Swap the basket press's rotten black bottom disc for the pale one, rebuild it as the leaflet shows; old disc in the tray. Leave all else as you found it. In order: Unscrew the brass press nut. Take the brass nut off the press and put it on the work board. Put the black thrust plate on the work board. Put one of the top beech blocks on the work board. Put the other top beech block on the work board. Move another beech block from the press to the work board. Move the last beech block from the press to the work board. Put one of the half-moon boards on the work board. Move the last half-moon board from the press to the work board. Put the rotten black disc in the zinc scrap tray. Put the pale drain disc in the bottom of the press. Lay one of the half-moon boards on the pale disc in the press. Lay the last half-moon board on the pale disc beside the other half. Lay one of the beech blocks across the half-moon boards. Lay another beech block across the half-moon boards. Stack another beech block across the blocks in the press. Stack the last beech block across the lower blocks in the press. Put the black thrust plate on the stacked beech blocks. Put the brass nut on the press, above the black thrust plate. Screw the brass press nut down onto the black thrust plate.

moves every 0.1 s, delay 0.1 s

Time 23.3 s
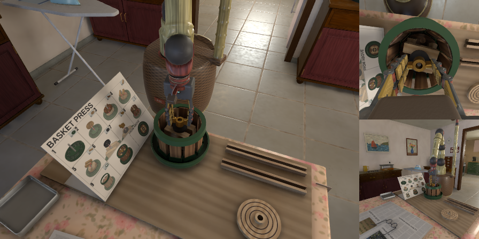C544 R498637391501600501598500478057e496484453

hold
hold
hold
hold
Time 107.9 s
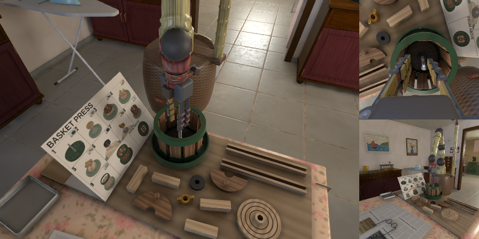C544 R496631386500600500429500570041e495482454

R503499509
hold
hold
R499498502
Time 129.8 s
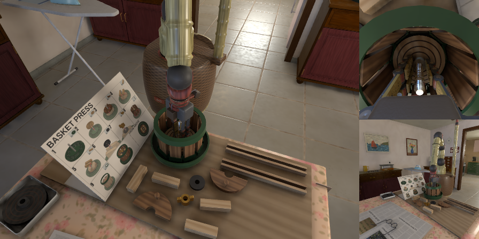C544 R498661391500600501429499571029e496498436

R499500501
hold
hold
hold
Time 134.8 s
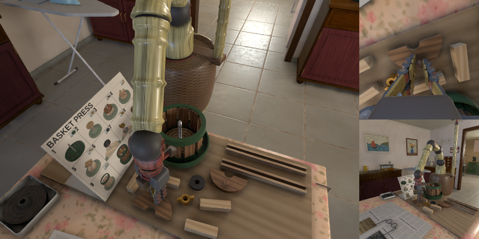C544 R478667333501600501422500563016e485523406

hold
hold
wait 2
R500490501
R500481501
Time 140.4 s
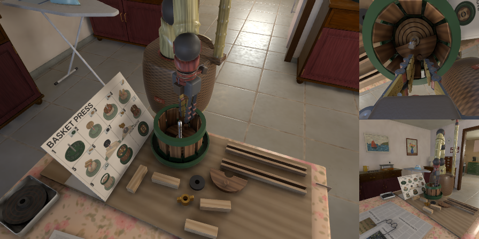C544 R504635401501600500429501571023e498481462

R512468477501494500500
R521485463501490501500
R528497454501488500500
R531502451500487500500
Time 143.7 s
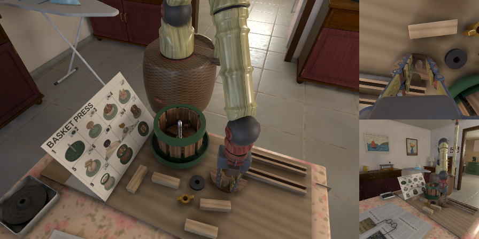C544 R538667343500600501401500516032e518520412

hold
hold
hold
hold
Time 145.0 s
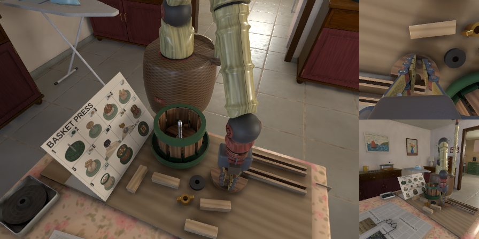C544 R538662343500600500401501516015e517515415

R490441508501501500500
R485442512501502500500
R481443515501502500500
R477447518501502500500
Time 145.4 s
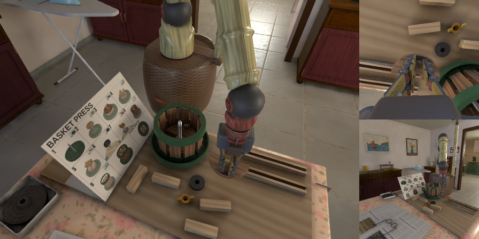C544 R535643346501600500402501517015e514504423

R469457524501503501500
R461470531501503501500
R455484535
R453494537501502500500
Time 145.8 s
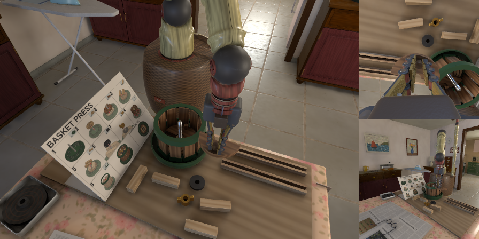C544 R521625357501600500402501521015e504489440

R452500538501503500500
R453500537
R456500535500502501500
R462500531
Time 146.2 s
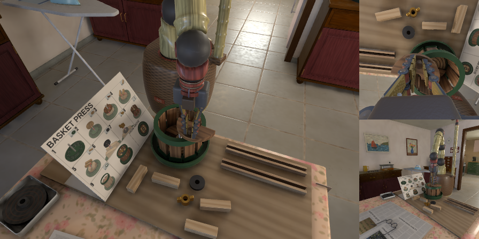C544 R502625371501600500403501524015e496484450

R472500523501501501500
R483500515501501501500
R492499507
hold
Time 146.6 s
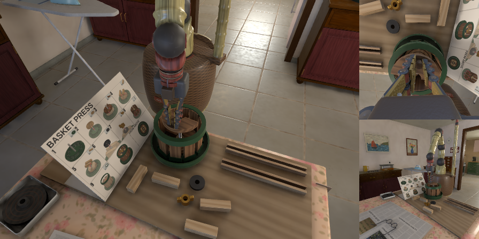C544 R492625379501600500403500526015e493483454

hold
hold
R499507502
R499517502500501500500
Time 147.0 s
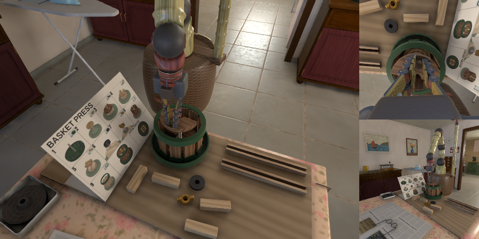C544 R492625379500600500403500526015e493483453

R499530503
R500537501
R500542503
R500541502
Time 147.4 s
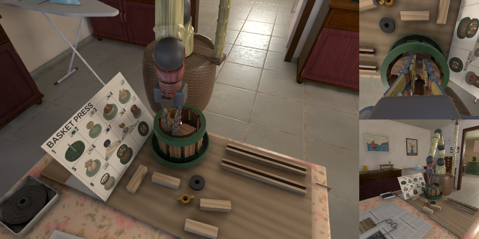C544 R491636379500600501404500527015e493487446

R500539503
R500534503
R500525503
R500514501499500500510
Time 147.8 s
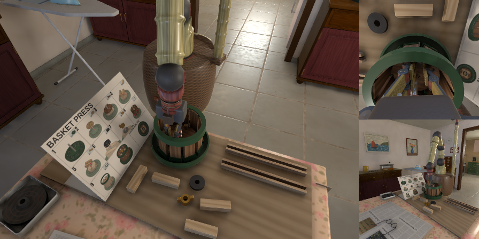C544 R492655380500600501404500527015e493497435

R500505501499500500509
hold
hold
hold
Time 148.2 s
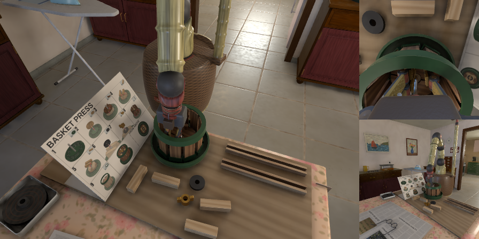C544 R492657380500600500404500527022e493498434

hold
hold
hold
R499492502
R500484502
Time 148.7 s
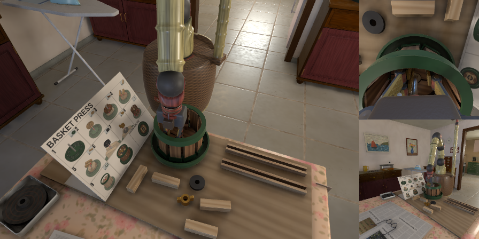C544 R492657380500600500404500527024e493498434

R500470501
R500459502
R500449502
R499446501501500499518
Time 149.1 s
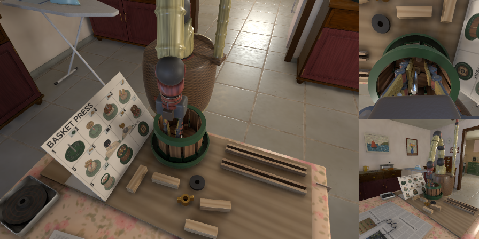C544 R492642380500600500404500527024e493489444

R494453496
R486466488500501498500
R474483476499502496500
R465497467499503494500
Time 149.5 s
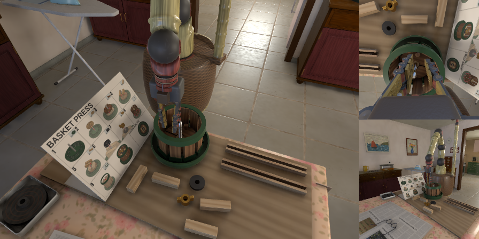C544 R487628375503600499404503528035e490485450

R460508463499504494500
R460514464498504494500
R464523468497504494500
R468531472497504494500
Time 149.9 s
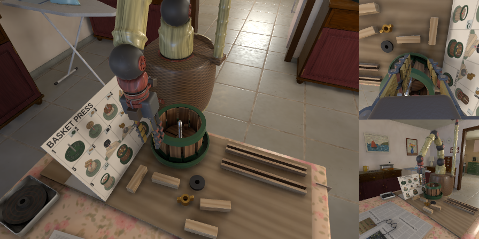C544 R472632362511599498406511532042e483490440

R473539476497504495500
R475542478496503495500
R479541482497503495500
R482535484497503496500
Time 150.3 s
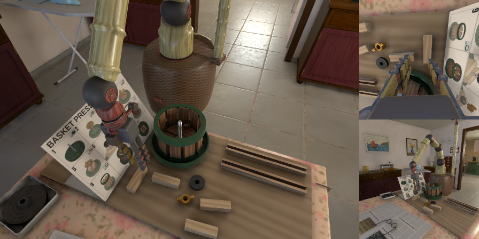C544 R461648351519598494409520536042e472503427

R487524489497502498500
R492514494498501499500
R497505498
hold
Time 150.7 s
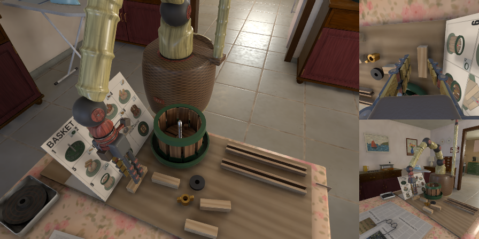C544 R456658347523597492411524538042e466513420

hold
hold
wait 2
R500505502
R499512502
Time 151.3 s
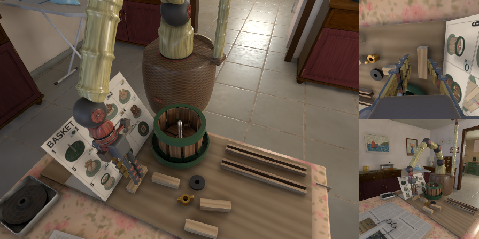C544 R456658347522597491411524538042e466513420

R500518502
R499517501499501500500
R500515502
R500511502
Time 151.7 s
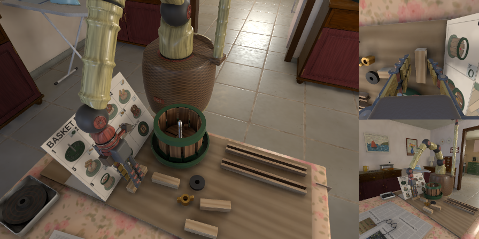C544 R456665347523597491411524538042e464518417

Re496506490
R500501501
hold
R500498502500500500475
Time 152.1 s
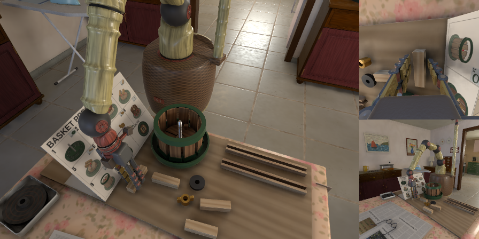C544 R456668347522597491411524538042e464519416

hold
hold
hold
hold
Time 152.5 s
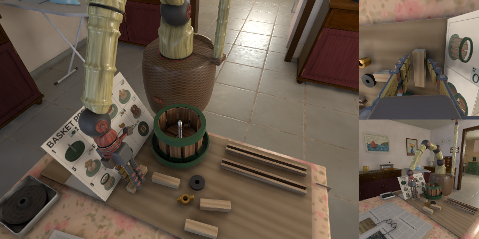C544 R456668347522597491411524538039e464519416

hold
hold
hold
hold
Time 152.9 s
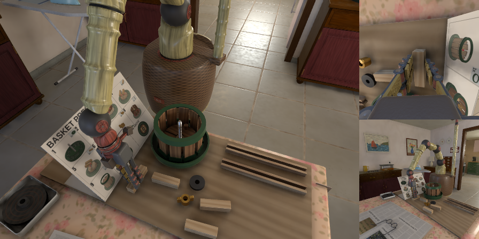C544 R456668347522597491411524538028e464519416

hold
R499491501
R500480501
R502463502
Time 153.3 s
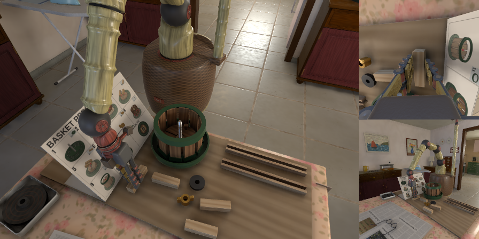C544 R456667347522597491411524538027e464518416

R505450505
R509443509500501500500
R515444514501502499500
R519446517501503499500
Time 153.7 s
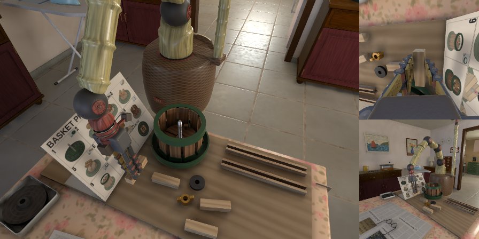C544 R459647349522597490411524539027e470503427

R522448519
R528456525501502500500
R535466530501503500500
R540480535500503500500
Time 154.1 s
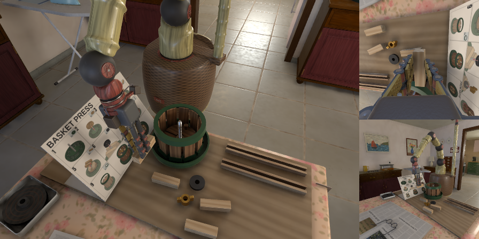C544 R467630356522597490412524542027e476492438

R543491538500503499500
R545499540501503499500
R544500538
R540500535501502499500
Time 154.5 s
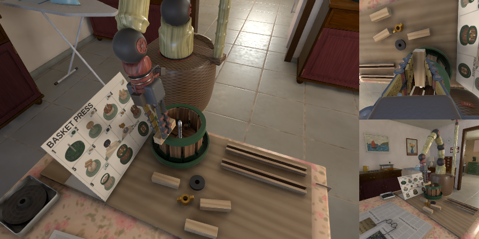C544 R487625372521597488415524546027e487483454

R534499531500502499500
R525499523
R515499515
R507499507
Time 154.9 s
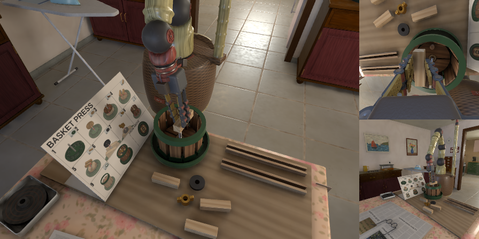C544 R500626383521597488416524548027e491480461

hold
hold
hold
hold
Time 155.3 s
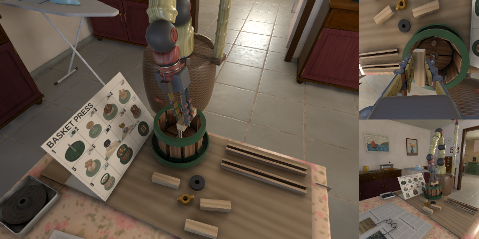C544 R501626383521597488416524548027e492480461

R500505502500501500500
R499513502
R500525502
R501532500
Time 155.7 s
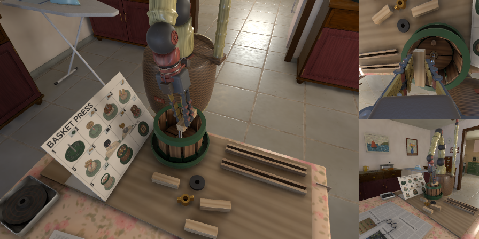C544 R501630383521597488416524549027e491483457

R502538501
R501537501
R501534502
R501528502
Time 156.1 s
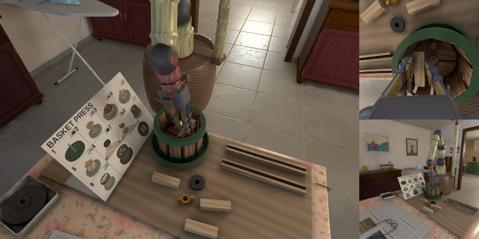C544 R502646383521597489416524549027e491491446

R501519502
R500511501499500500510
R499504501500500500506
hold
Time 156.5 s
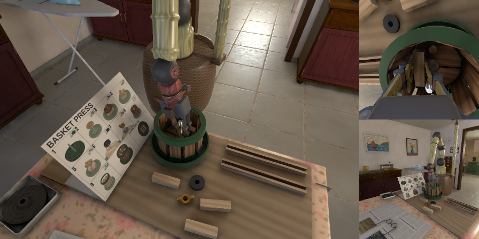C544 R502653383521597488416524549027e491495443

hold
hold
hold
hold
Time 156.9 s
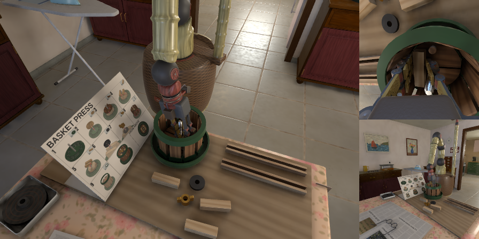C544 R502654383521597489416524549033e491495442

R500498502
hold
hold
hold
R499491501
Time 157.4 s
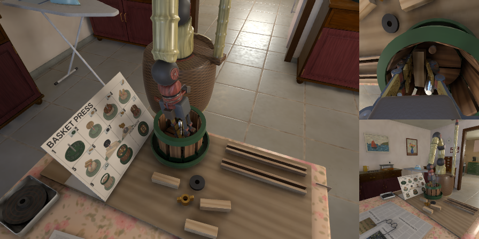C544 R502654383521597489416524549033e491495442

R498482502
R497467502
R496456504
R495447502500499500500
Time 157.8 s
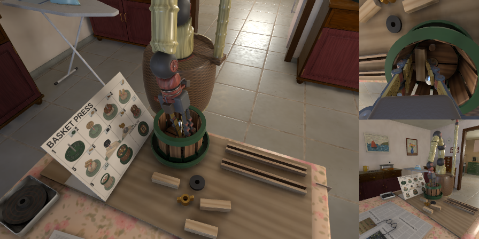C544 R501645383521597488416524549033e491491446

R494449500500496500509
R492461489500488500500
R491477476500479500500
R489492464501470500500
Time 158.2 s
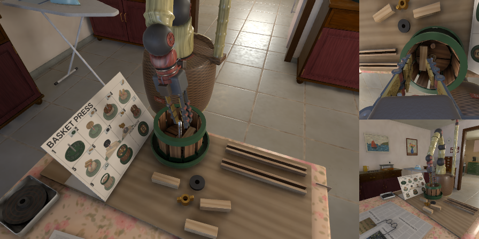C544 R498627380523597491410524535035e490482456

R489500458501465499500
R489503457500463499500
R489503459499463499500
R490506464499463500500
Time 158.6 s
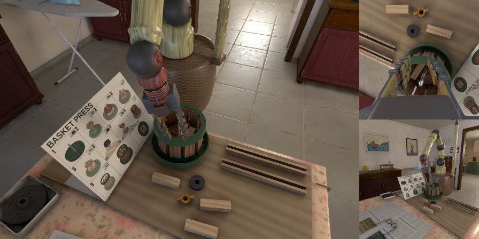C544 R494628364525597503403525494042e487489442

R491513468499463500500
R493524476499463499500
R495532483498463499500
R496539489498463499500
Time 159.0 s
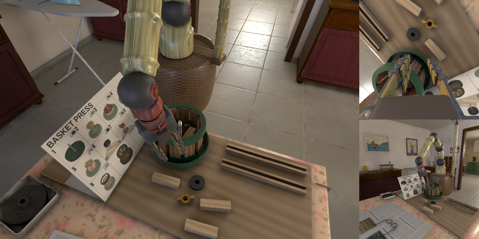C544 R491635351521597515420526446042e486500425

R497541492498463500500
R498540495499466500500
R498535496499470500500
R498525497499478500500
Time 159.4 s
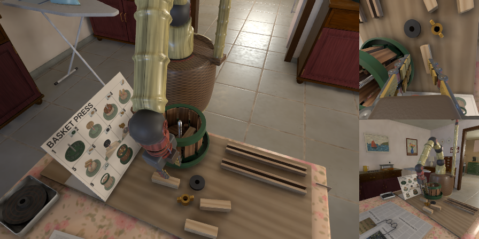C544 R489653347511597524460526412042e488517410

R499514498499486500500
R499505500499494500500
hold
hold
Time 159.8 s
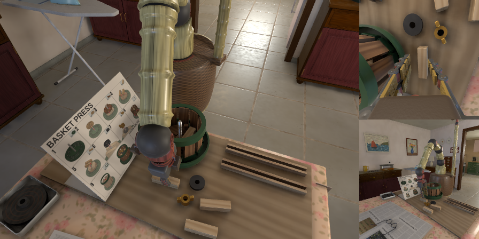C544 R489658347508597524472526408042e489520408

hold
R500498501
R500502501
R500508501
R500514502
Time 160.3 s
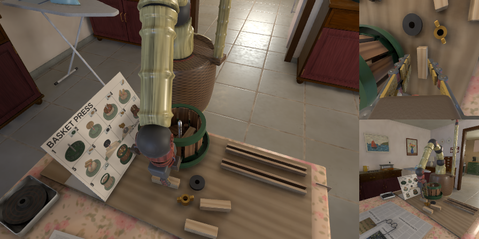C544 R489659347508597524471525408042e489520408

R500517501499500500500
R500516501
R500513502
R500508502
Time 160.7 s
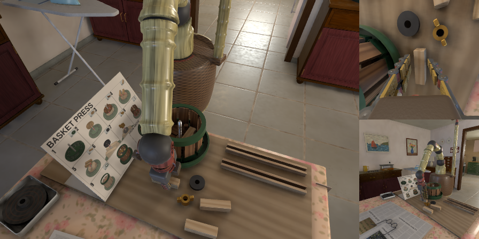C544 R489666346508597524471525408042e489524405

hold
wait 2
R500498502500500500475
hold
hold
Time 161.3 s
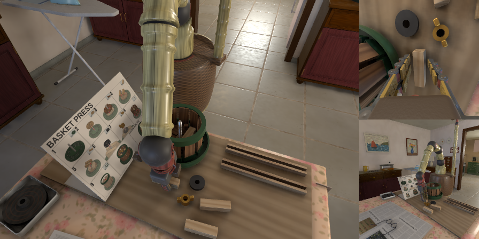C544 R489668347508597524471525408042e489526405

hold
hold
hold
hold
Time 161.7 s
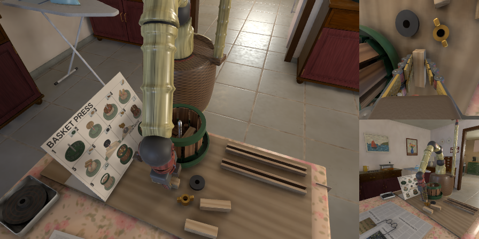C544 R489668347508597524471525408029e489526405

hold
hold
hold
hold
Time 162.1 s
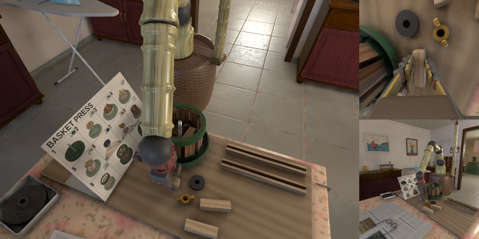C544 R489668347508597524471525408028e489526405

hold
hold
R500491501
R500479501
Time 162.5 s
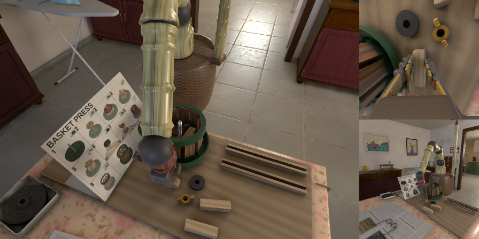C544 R489667347508597523471525408027e489526405

R499461500500497500500
R499446501500493500500
R499438501500485500500
R500437502500477500500
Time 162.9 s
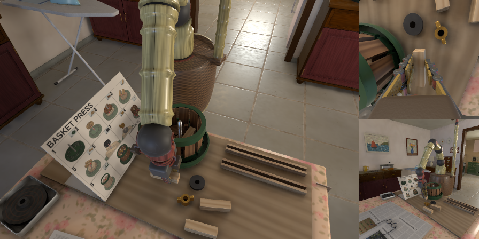C544 R489655346507597523475524406027e489517409

R500439506501470500500
R501444514501467500500
R503459531501466500500
R504474547500466499500
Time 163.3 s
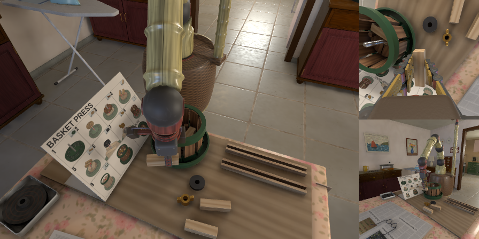C544 R489629350496597524516524404027e494500423

R505488558500467499500
R506495561500469500500
R506499562501471500500
R506500560501472500500
